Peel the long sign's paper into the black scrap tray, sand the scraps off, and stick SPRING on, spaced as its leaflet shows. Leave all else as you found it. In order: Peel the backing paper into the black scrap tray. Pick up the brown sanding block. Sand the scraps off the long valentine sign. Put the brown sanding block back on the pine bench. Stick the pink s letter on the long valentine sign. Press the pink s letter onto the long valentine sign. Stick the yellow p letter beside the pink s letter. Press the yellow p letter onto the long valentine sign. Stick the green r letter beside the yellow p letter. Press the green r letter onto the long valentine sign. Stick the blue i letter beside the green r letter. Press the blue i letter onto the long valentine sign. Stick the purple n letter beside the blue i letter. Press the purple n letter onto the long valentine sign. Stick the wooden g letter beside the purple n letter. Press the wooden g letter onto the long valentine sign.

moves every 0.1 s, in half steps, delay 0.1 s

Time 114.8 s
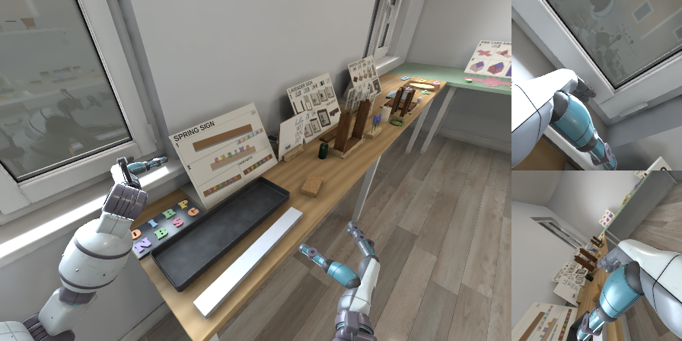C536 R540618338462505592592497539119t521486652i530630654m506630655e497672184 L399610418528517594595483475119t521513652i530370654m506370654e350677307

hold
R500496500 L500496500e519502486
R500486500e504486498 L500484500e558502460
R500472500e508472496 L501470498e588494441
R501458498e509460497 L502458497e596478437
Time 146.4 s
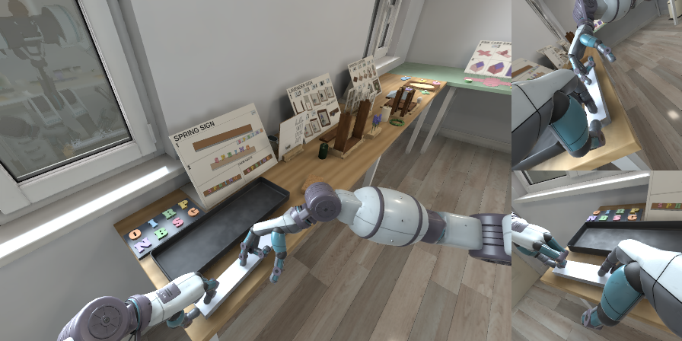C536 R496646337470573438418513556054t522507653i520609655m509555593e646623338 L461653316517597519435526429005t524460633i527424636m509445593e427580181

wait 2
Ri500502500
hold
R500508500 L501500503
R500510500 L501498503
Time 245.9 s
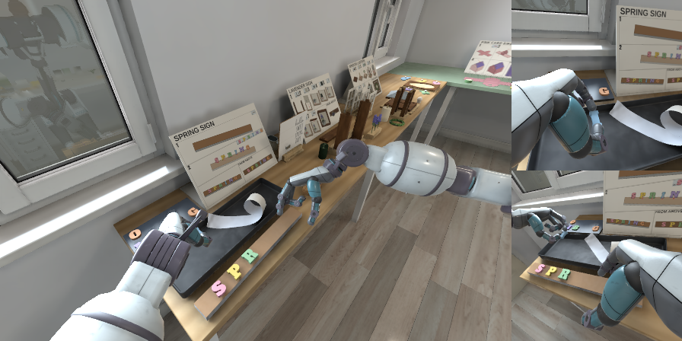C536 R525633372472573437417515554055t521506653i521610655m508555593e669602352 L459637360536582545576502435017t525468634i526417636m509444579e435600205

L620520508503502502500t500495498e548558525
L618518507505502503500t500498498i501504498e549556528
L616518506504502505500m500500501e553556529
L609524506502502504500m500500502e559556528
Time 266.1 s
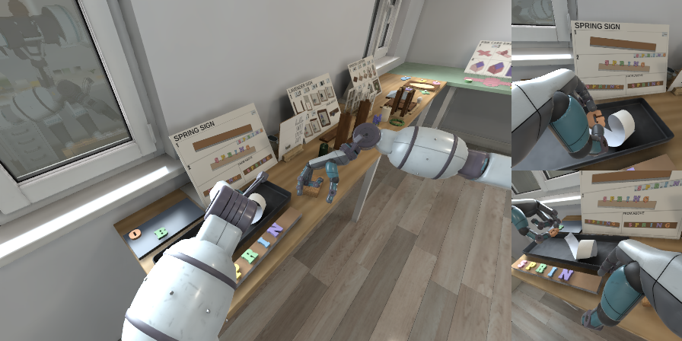C536 R544633395473573437417515554055t521506653i521609654m508555593e677593353 L490627379535582545575505434018t524470634i526419636m509444579e449613233

L599552518504500505500m500500502e565548529
L599552518504500505500e569546527
L598552520505502503500m500500502e568542524
L583556517505502503500e563538518
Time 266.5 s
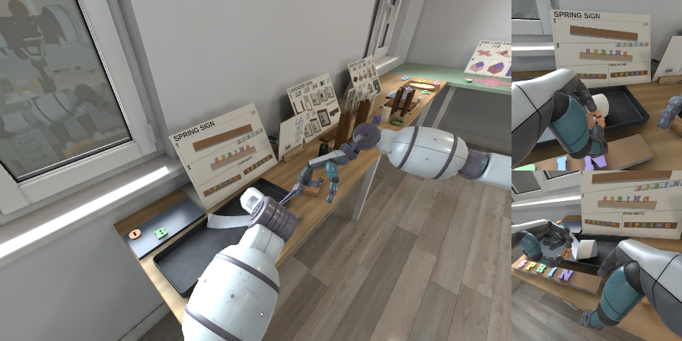C536 R544633395473573437417515554055t521506653i521609654m508555593e677593353 L510638384532582547574509434019t524471633i526420636m509444580e462622239

L563554514t500498499i501505498e551532510
L535548505t500497499i501506498m500500499e533520501
L513534502502500501500t500499499i501505498e516510494
L501522498
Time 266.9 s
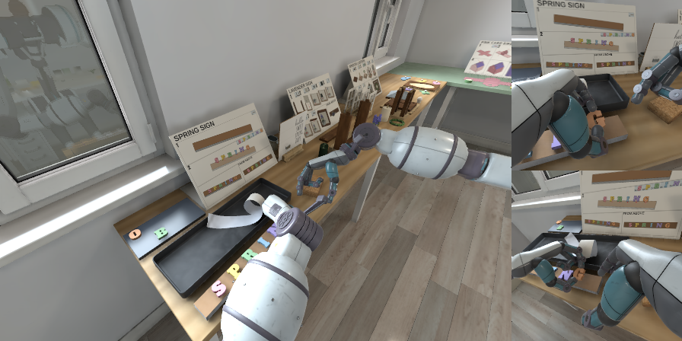C536 R544633395472573437417515554055t521506653i521609654m508555593e677593353 L521648386531582549574511434018t524471634i526420636m509444581e470627240

Lm500500501
hold
hold
hold
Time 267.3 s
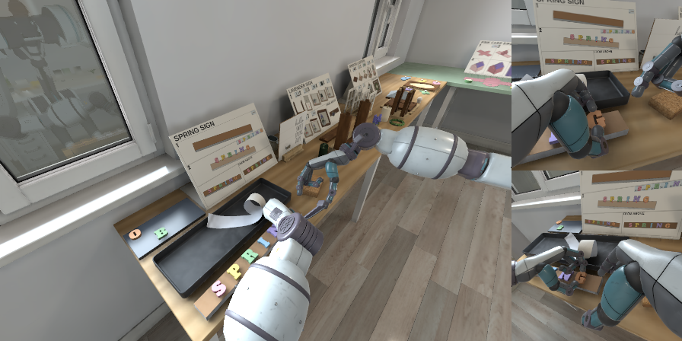C536 R544633395473573437417515554055t521506653i521609654m508555593e677593353 L521650386531581549574512434019t524471633i526420636m509444581e470627239

hold
hold
L498498499
hold
L500500500
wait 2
L501506498
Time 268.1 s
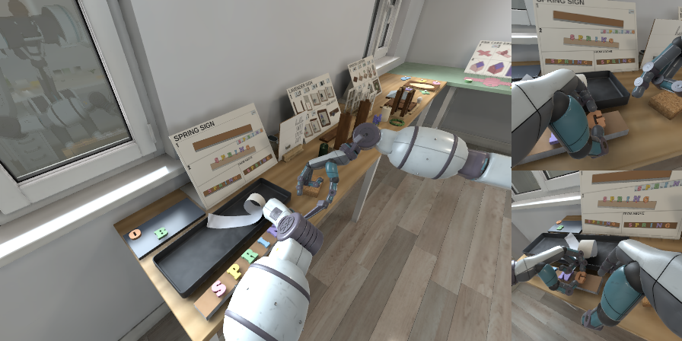C536 R544633395473573437417515554055t521506653i521609654m508555593e677593353 L521649386531581549574512434019t524471633i526420636m509444581e470627239

L499510497500498500500
L499512497
L500510500i500503499
L500510500t500499500i500501500
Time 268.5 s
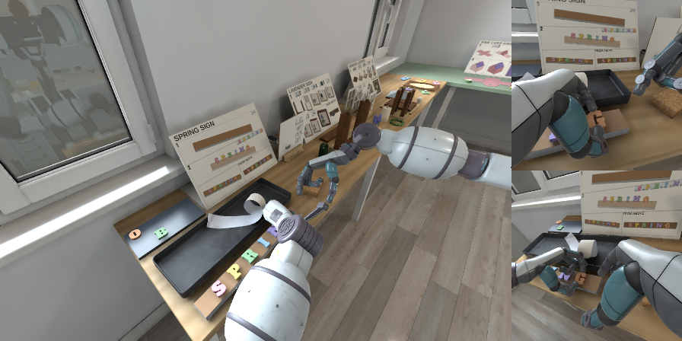C536 R544633395472573437417515554055t521506653i521609654m508555593e677593353 L521651386531581549574512434019t525471633i526420636m509444581e471628238

Lt499500500i500499500
L500508500t499501501
Lt499502500
Lt499503501i500499500
L500504500t499505501i500497500
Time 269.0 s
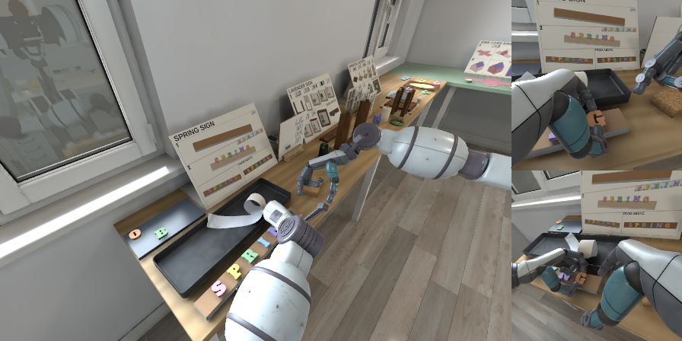C536 R544633395473573437417515554055t521506653i521609654m508555593e677593353 L521651386531581549574512434020t525472633i526419636m509444581e471628238

L500490500t499507502i499493499m500501503
R497502498 L497474498t498507502i498490499m500501507e488492507
R486504485 L483458486500502500500t499503500i499493499m500500507e472484495
R472510467 L465450469500504500500t500498499i500498500m500500507e454476476
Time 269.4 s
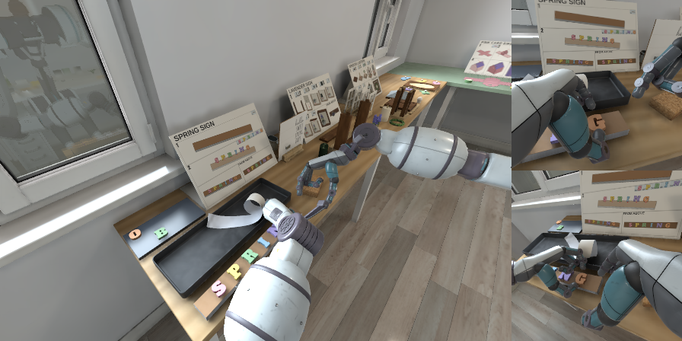C536 R543633394472573437417515554055t521506653i521609654m508555593e677594353 L520647385531581549574512434031t524479635i525410635m509446587e469627238

R455516448 L441452448501506498500t500496498i500501500m500500505e435470449
R446520437 L427458434501508498500t501496499e424460430
R447526440 L418464428499508497500t500497500e419452416
R454528450 L418462428499508497500t500498500e421444413
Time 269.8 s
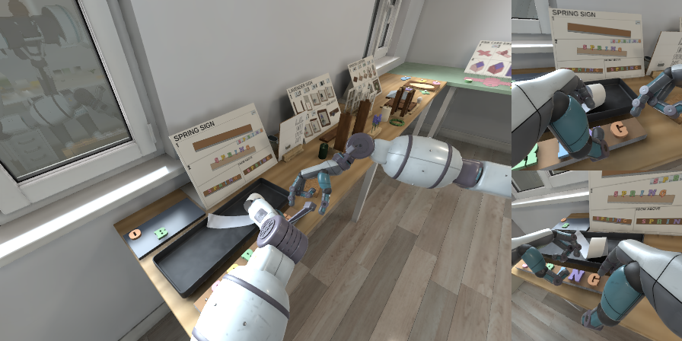C536 R534637382473573437417515554055t521506653i521609654m508555593e673599352 L506638372533581548571512431026t524474633i525411635m509446592e455619225

R470536465 L418464428501508496500m500500501e423438410
R485534483 L419464426502508497500e425430408
R496528492 L418464428501508498500
R499518497 L419464426501510498500
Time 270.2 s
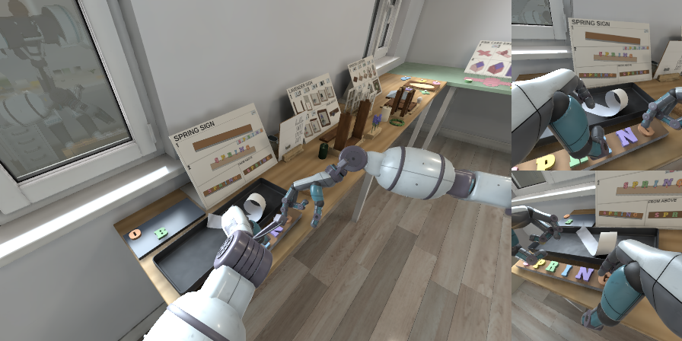C536 R529644378473573437417516554055t521506653i522609654m508555593e670603349 L490631357537580547568512427025t524473633i525411635m509446593e440606207

R500510500 L418462428501510498500
R500512500 L417464427499508497500e443398406
L417464430501508496500e449390408
Ri498501500 L417464430502508497500e458384409
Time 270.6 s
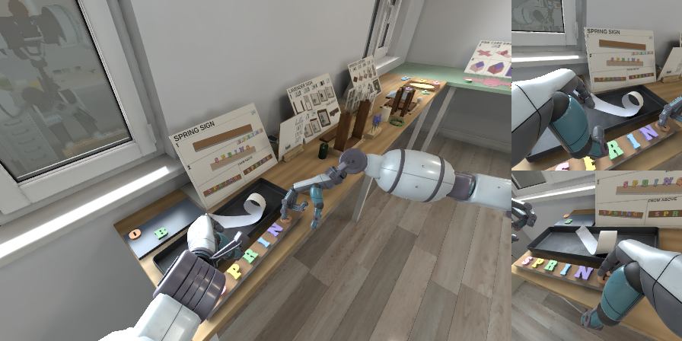C536 R529644378471573438417514554054t521506653i523608654m508555593e670603349 L474623342541579545563511423025t524473633i525411635m509446593e429586188

L418466428501508498500
Ri497502500 L420464429499508497500
Ri497503500 L429468440499508497500
L444476455501506498500
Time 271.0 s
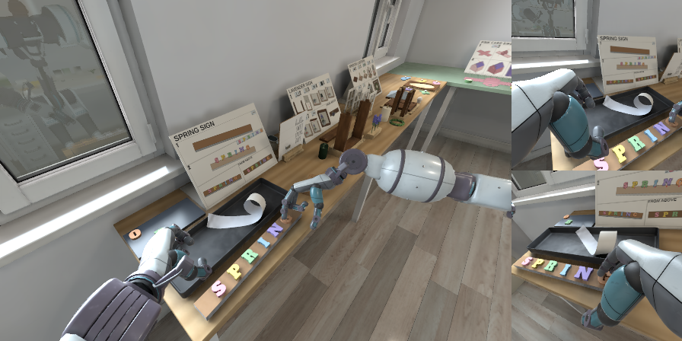C536 R529644378471573438417513554054t521506653i522608655m508555593e670603349 L458616328544579544559511420025t524473633i525411635m509446593e424563171

R501510498i497503500 L468488476
Ri497504500
hold
L499502502
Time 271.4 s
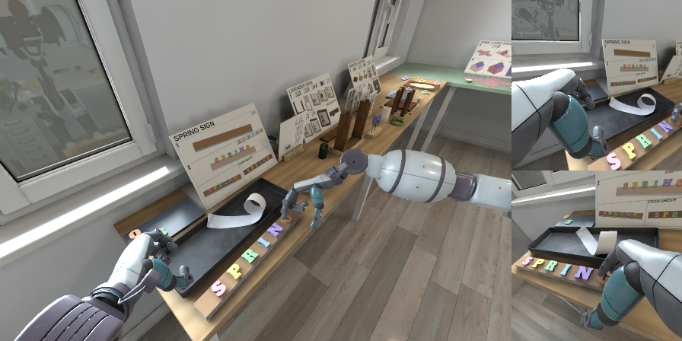C536 R529644378471573438417513554054t521506653i522608655m508555593e670603349 L454614325545578543558511419025t524473633i525411635m509446593e423557168

R501508498i496504499
R499496497
R500480500i496505499
R507460507
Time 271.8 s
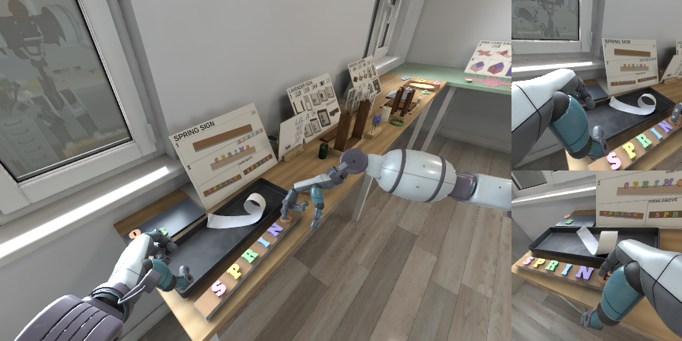C536 R529643377472573437417514554056t521506653i519611654m508555593e670603349 L454615324545578543558511419025t524473633i525411635m509446593e423557168

R518444512500498500500i501499500
R541440521502496501500i502497500
R558440529502494504500i502497500
R568442539502494504500
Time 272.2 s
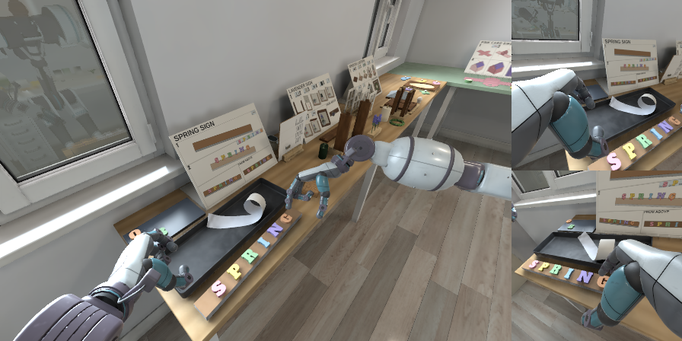C536 R537631381472573438416513552056t521506653i521610654m508555593e676596352 L454614325545578543558511419025t524473633i525411635m509446593e423557168

R570446540501492506500
R570446540503492507500
R566448538504492505500
R558454532502494504500
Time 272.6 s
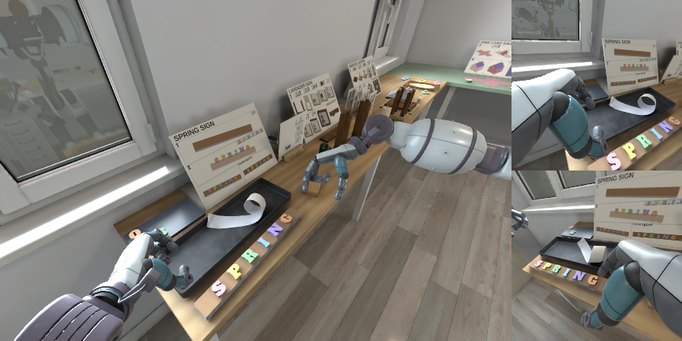C536 R551620389473574439413508549055t521506653i521610654m508555593e686586352 L454614325545578543558511419025t524473633i525411635m509446593e423557168

R545464526501496503500
R525480512
R508492506500498500500
hold
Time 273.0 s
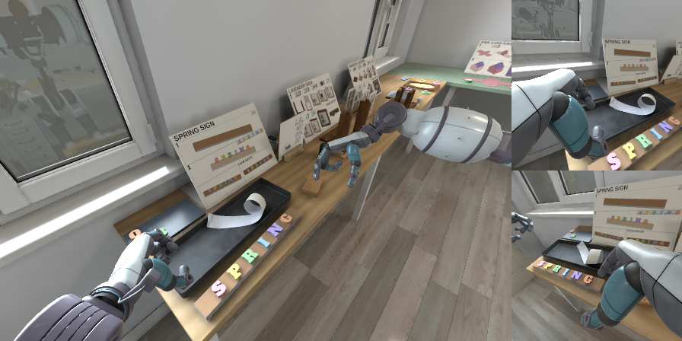C536 R557615393473574439412506547055t521506653i521610654m508555593e689582352 L454614325545578543558511419025t524473633i525411635m509446593e423557168

hold
hold
hold
hold
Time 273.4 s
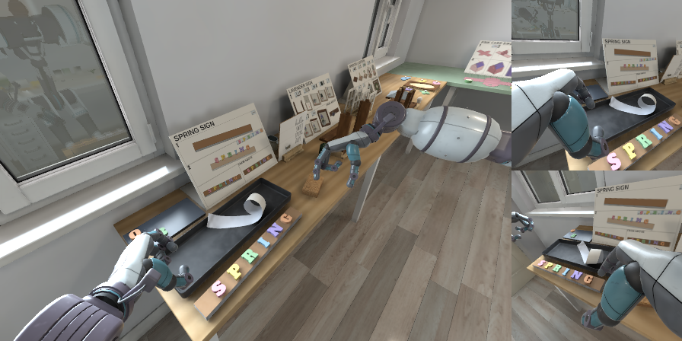C536 R557615393473574439412506547055t521506653i521610654m508555593e689582352 L454614325545578543558511419025t524473633i525411635m509446593e423557168

hold
hold
hold
hold
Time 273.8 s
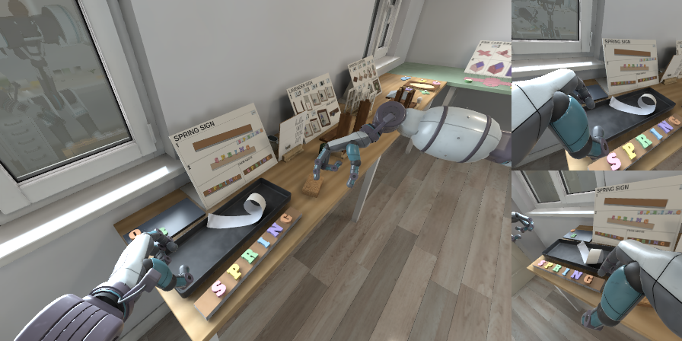C536 R557615393473574439412507547055t521506653i521610654m508555593e689582352 L454615325545578543558511419025t524473633i525411635m509446593e423557168

hold
hold
hold
hold
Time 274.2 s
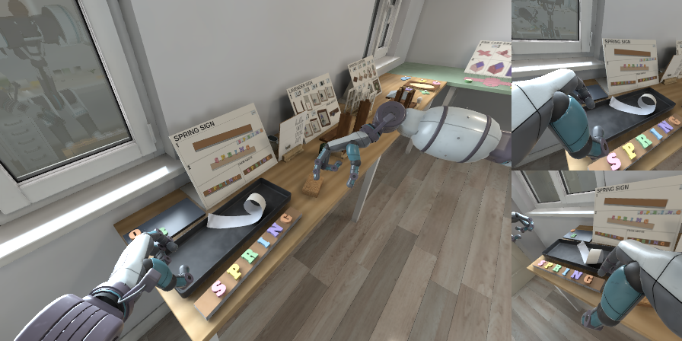C536 R557615393473574439412507547055t521506653i521610654m508555593e689582352 L454614325545578543558511419025t524473633i525411635m509446593e423557168

done
